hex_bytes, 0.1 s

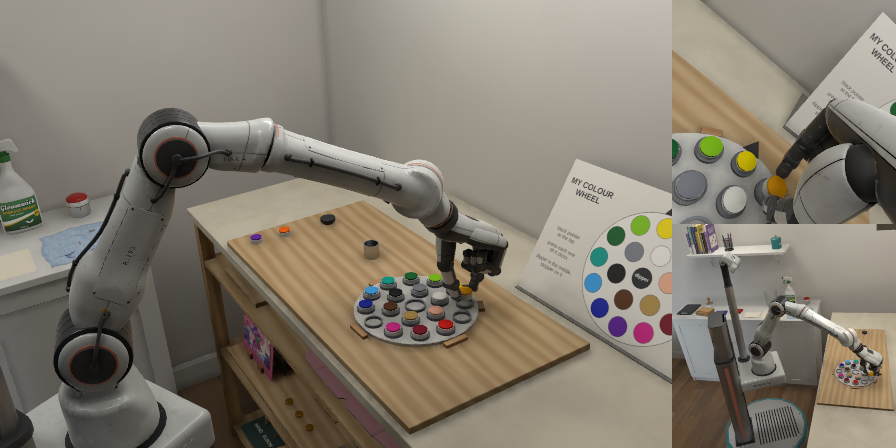R 205 739 1193, 1 100 0, 83 0 56, 12, tips 21 42 177, 22 88 178, 10 64 89, -15 61 80, -31 59 73. Base. Camera 805, -3 44 90, 100 7 0

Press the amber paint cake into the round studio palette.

800800800800800800FFF800800800800800800800800800800800800800800800800800800
